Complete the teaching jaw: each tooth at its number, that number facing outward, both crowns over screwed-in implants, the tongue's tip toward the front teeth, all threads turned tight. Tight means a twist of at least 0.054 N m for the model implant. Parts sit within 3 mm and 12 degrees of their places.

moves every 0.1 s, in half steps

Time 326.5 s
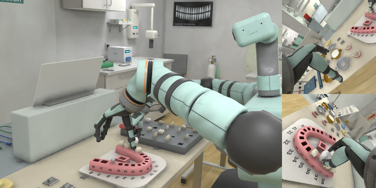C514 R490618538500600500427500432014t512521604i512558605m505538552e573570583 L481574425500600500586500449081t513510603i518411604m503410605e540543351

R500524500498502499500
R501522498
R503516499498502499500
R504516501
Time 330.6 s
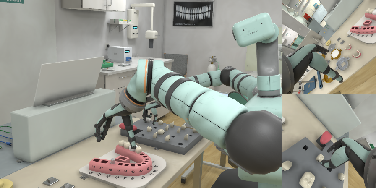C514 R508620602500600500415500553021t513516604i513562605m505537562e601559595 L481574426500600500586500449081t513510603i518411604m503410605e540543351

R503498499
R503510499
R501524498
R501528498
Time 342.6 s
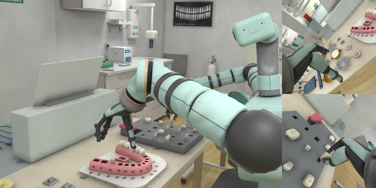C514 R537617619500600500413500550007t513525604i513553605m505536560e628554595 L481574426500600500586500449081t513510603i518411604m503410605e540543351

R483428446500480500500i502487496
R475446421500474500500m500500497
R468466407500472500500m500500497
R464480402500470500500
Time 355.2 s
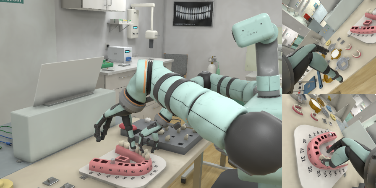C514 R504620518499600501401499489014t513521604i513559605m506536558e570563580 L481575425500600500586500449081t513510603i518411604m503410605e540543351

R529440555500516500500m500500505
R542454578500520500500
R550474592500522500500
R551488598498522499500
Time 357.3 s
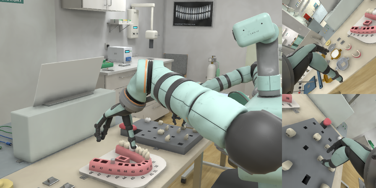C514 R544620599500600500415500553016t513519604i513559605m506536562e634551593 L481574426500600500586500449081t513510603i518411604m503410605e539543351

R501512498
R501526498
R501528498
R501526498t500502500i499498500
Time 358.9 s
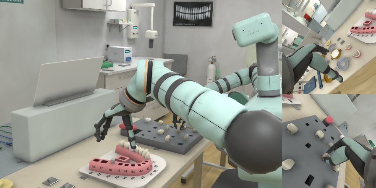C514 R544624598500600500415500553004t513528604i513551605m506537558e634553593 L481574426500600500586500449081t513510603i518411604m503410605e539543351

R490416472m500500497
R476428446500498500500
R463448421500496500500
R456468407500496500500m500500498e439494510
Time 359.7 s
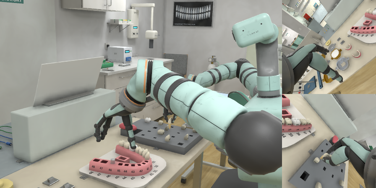C514 R528607565500600500413500549004t513528604i513551605m506537554e611549594 L481574426500600500586500449081t513510603i518411604m503410605e539543351

R458498400500496500500
R455496401499496502500
R455496401499494502500
R456498399e396490451
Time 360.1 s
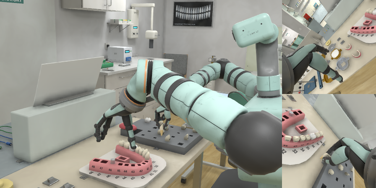C514 R518606543500600500411500546004t513528604i513551605m506538552e587549589 L481574426500600500586500449081t513510603i518411604m503410605e539543351

R456498402500496500500
R456500402500496500500
R460504404499496502500
R465516418499496502500
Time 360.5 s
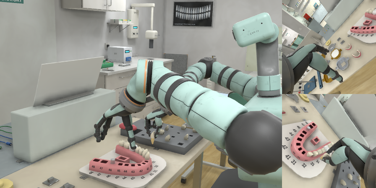C514 R508607522500600501410500543004t513528604i513551605m506538552e566547574 L481575425500600500586500449081t513510603i518411604m503410605e540543351

R472532436499496502500
R482540462
R494536484
R502522497
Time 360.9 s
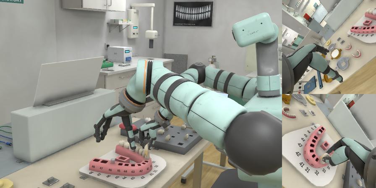C514 R503616512500600501409500542004t513528604i513551605m506538552e558552566 L481575425500600500586500449081t513510603i518411604m503410605e539543351

hold
hold
hold
R502510501
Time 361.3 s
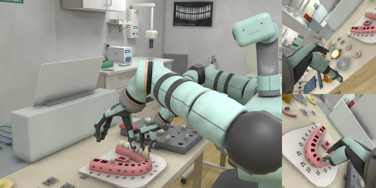C514 R503617512500600500409500542004t513528604i513551605m506538552e558553567 L481574425500600500586500449081t513510603i518411604m503410605e540543351

R501526503499498497500
R503530502
R503528502
R503524499
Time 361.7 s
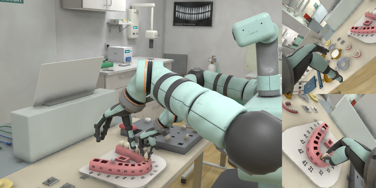C514 R503623512501600500409501541004t513528604i513551605m506538552e557558567 L481574425500600500586500449081t513510603i518411604m503410605e540543351

R503518499
R503512502
R503508502t501510497i502490497
Rt500503499i500497499
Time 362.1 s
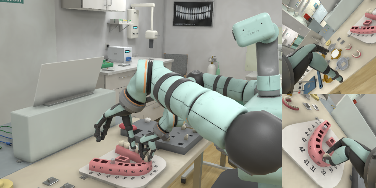C514 R503627512501600500409501541004t513528604i513551605m506538552e557561567 L481574425500600500586500449081t513510603i518411604m503410605e540543351

R503496499t500499500i500501500
Rt500499500i500501500
Rt500498500i500502500
Rt500498500i500502500
Rt500497500i500503500
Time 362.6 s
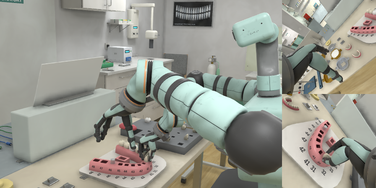C514 R503627512501600500409501541008t512525604i513554605m506538552e556561567 L481574425500600500586500449081t513510603i518411604m503410605e540543351

Rt500497500m500500501
Ri500502500m500499505
Rt500498500i500502500
R503496502m500500505
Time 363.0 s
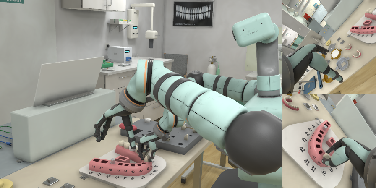C514 R503627512501600500409501541012t512522604i513557605m506537556e556561567 L481574425500600500586500449081t513510603i518411604m503410605e540543351

Rm499500505
Rm499500505
Rm500500502
Rm500500502
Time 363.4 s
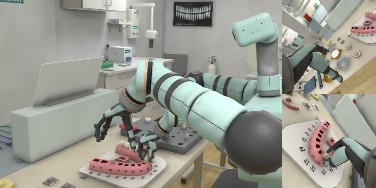C514 R503627512501600500409501541013t512522604i513558605m505537561e557560567 L481574425500600500586500449081t513510603i518411604m503410605e540543351

R503484499 L503498507500502500500
R503462499 L503502517499506502500
R507440504t501493500i500506500 L503504528499510502500
R512418510t501487500i500512500 L504506538499512502500
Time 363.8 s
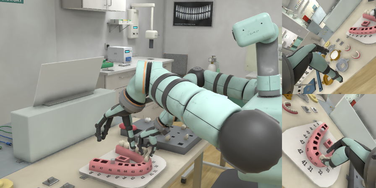C514 R503619512501600500409501541014t512521604i513559605m505536562e558555567 L481576429499600500584500445081t513510603i518411604m503410605e536542352

R523412523t501483500i500516500 L503508543498514503500
R540414538t500481500i500518500 L503510550497518505500
R554426552 L504510555498520503500
R564440563501500498500 L505512558498520503500
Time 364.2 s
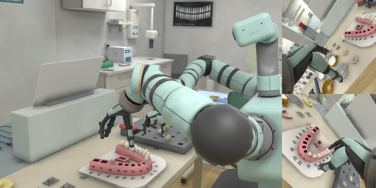C514 R511602520500600500409500541044t513501604i513578605m505537562e569543575 L481578439497600498576501435081t513510603i518411604m503410605e526541356

R569452569 L504512560498520506500
R573462572 L503512562498522506500
R574470573 L504512560498522503500
R576474574 L502514559498520503500
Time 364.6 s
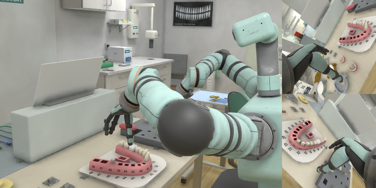C514 R526593535500600500409500541048t513498604i513580605m505537562e591538586 L481582453493600496564501423081t513510603i518411604m503410605e514542363

R578476575 L504514560498520503500
R578478575 L504514560497522505500
R570480568 L503510554498520506500
R556484553e593534511 L503508543499516504500
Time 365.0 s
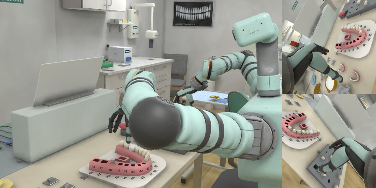C514 R542589551500600500409500541048t513498604i513580605m505537562e619539592 L481585466490599495551501414081t513510603i518411604m503410605e502544373

R547486545e571560513 L501508534501512503500
R548486548e575548502 L500508536499512502500e474502533
R559484560e611498472 L502510544498516503500
R572480569 L503510550498518503500
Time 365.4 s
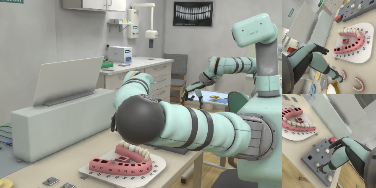C514 R553586563501600500409501541048t513498604i513580605m505537562e640546590 L481588475487599495542501409081t513510603i518411604m503410605e496545381

R575476571 L504510548498518503500
R575474568 L503510543499518504500
R565476564e577468419 L502510537501514503500
R555482555 L500508533501512503500
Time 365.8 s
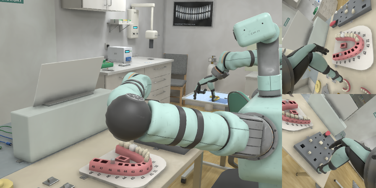C514 R569581578501600500409501541048t513498604i513580605m505537562e664533569 L482591485485599496530500405081t513510603i518411604m503410605e490547391

R543486545 L499506528499510502500
R532490531 L500502519499506502500
R517492514 L502500508
hold
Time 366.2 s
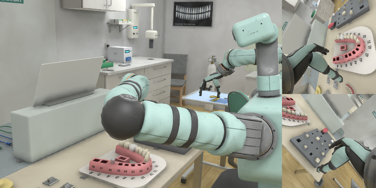C514 R576580585501600500409501541048t513498604i513580605m505537562e669533563 L481592490483599495525500403081t513510603i518411604m503410605e488549395

R502496497
hold
R501498498
hold
R501498498
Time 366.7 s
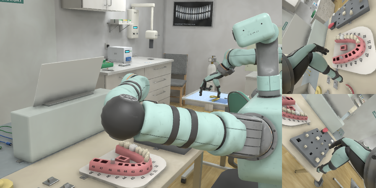C514 R576580585501600500409501541048t513498604i513580605m505537562e669533563 L481592490483599496525500403081t513510603i518411604m503410605e488549395

R501498496 L501498496
hold
hold
hold
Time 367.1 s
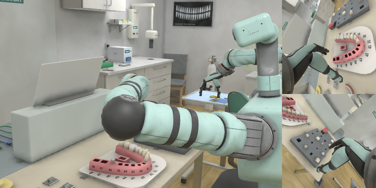C514 R576580585501600500409501541048t513498604i513580605m505537562e669533563 L481592489483599496525500403081t513510603i518411604m503410605e488549395

B500499500
B501493500
B503482500
B504471500
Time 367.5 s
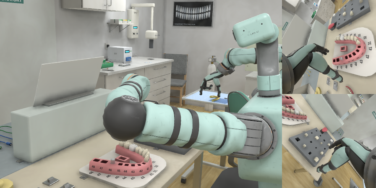C514 R577579588502600501409501541048t513498604i513580605m505537562e671533566 L482592493484599496525501403081t513510603i518411604m503410605e489549398

B506460500
B507451500
B508444500
B509440500
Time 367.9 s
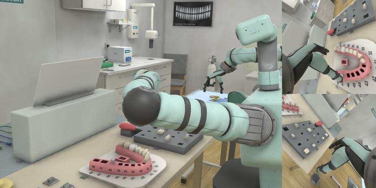C514 R586580611501600500409501541048t513498604i513580605m505537562e679533586 L492592515483599496525500403081t513510603i518411604m503410605e497549418

B509437500
B509437500
B509439500
B508445500
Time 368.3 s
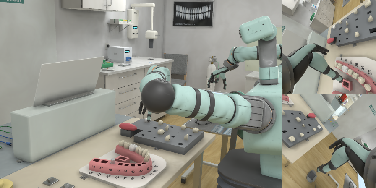C514 R597580636501600500409501541048t513498604i513580605m505537562e689533611 L503592541483598496525500403081t513510603i518411604m503410605e508549443

B507452500
B506461500
B504471500
B502483500
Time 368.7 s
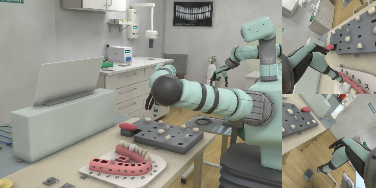C514 R603580651501600500409501541048t513498604i513580605m505537562e696533628 L509592556483598495525500403081t513510603i518411604m503410605e515549459

hold
R498494492
hold
hold
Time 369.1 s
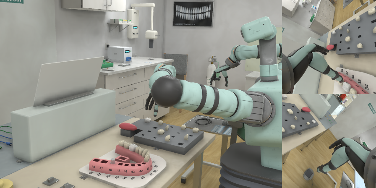C514 R603579650502600501409501541048t513498604i513580605m505537562e697533629 L508592555484599496525500403081t513510603i518411604m503410605e516549461

L504496505
hold
hold
hold
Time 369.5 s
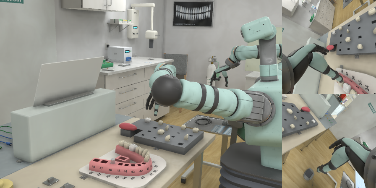C514 R603580651501600500409501541048t513498604i513580605m505537562e697533629 L509592556483599496525500403081t513510603i518411604m503410605e515549461

hold
hold
hold
Li499500500m500508500
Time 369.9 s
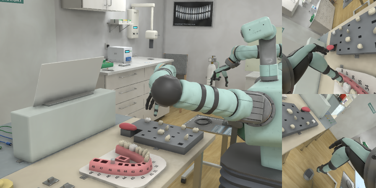C514 R603580651501600500409501541048t513498604i513580605m505537562e697533629 L509592556483599496525500403081t513510603i518411604m503411605e515549461

Li497500500m500529494
Li496500500m501547476
Li496500500m502544463
Lm502526466
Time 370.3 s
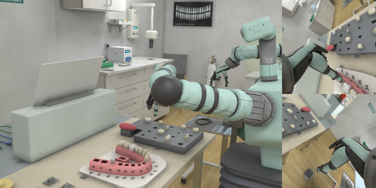C514 R603580651501600500409501541048t513498604i513580605m505537562e697533629 L509592556483599496525500403062t513510603i514411604m505460578e515549461

hold
hold
Lm500500495
L498500503t500497501i500504501
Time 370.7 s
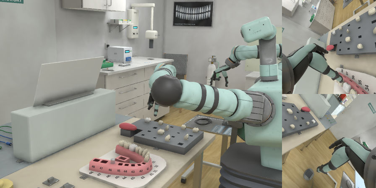C514 R603580651501600500409501541048t513498604i513580605m505537562e697533629 L508592556483599496525500403060t513510603i513412604m505463564e515549461

L489506521t500491501i500505501
L480512542501504503500t500490501i500505501
L471518560500514507500t500494500i500502499
L464522570502524511500t500497500i500500499
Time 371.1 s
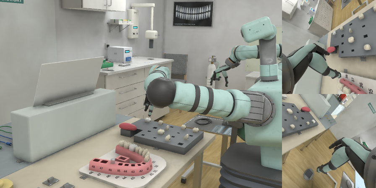C514 R603580651501600500409501541048t513498604i513580605m505537562e697533629 L503596566480598497518500402046t513501604i513422607m505463563e512552470

L461524575505530515500i500498499
L462524573503532517500i500497498
L463524574503532517500i500497498
L462524576505532518500i500495499
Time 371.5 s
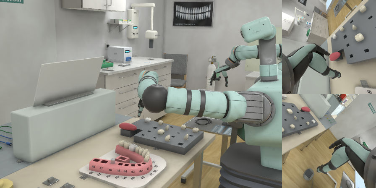C514 R603580651501600500409501541048t513498604i513580605m505537562e697533629 L494602584470595504494502400045t513500605i513423607m505463563e509560484

L460524576504534519500t500487501i500505501m500500499
L459526574504534519500t500499500i500495498m501500500
L462528573505532518500t500501500i500498499
L463532571505532518500i500496498
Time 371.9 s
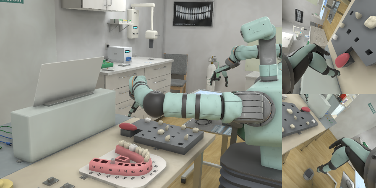C514 R603580651501600500409501541048t513498604i513580605m505537562e697533629 L485609601461591515468502405042t513498605i513423607m506463562e510569500

L467540562503532517500i500497498
L474542547505526515500i500497498m499500500
L484542528504518512500i500496498
L492532512502510508500t500492500i500502500
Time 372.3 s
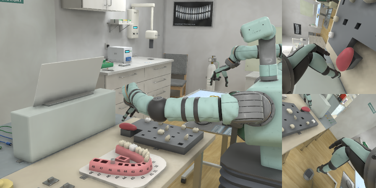C514 R603580651501600500409501541048t513498604i513580605m505537562e697533629 L480618611457587524452500412044t513500605i513423607m505463562e514578514

L496516502t501474499i501520501m500500497
Lt502459492i502537495
Lt499508499i499489497m500500501
Lt499516501i499484498m500500502
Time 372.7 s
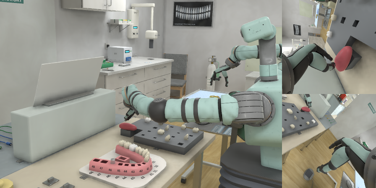C514 R603580651501600500409501541048t513498604i513580605m505537562e697533629 L479620611456587524452500412014t513478604i513440607m505463561e515580515

L501500498t499510502i499492499
L499514497500502500500t500501499i500503498
L499526497500504500500t500502499i500500499
L499528497502504501500t500511499i500488499
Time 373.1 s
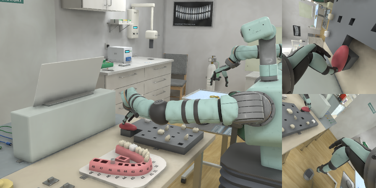C514 R603580651501600500409501541048t513498604i513580605m505537562e697533629 L479624611457587525450500413028t513488604i513433606m505463562e516582516

L501526496502504501500t500499500i500501500
L501518496
L502510497
L502506497i500503500
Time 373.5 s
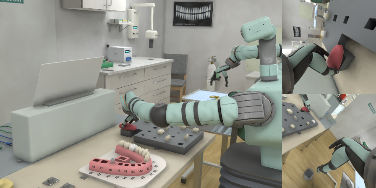C514 R603580651501600500409501541048t513498604i513580605m505537562e697533629 L479628611456586526449500414030t512490604i512431606m505463562e517584516

L502506497t501487499i501511499m500500498
Lt503479497i502519497m500500497
Lt504477496i503522496
Lt504476495i503523495m500500497
Lm500500497
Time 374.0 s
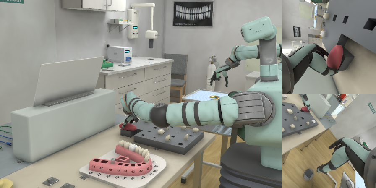C514 R603580651501600500409501541048t513498604i513580605m505537562e697533629 L479628611456586526449500414029t511489604i513432605m505463559e517585516

L501496498
L501476498m500500497
L502450494
L503426485501500498500e485458483
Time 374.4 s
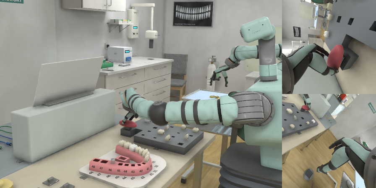C514 R603580651501600500409501541048t513498604i513580605m505537562e697533629 L479621611457586526449500414028t513489604i513432605m505463555e516582515

L503416466m500500498
L501430436
L500448412
L498468401m500499498
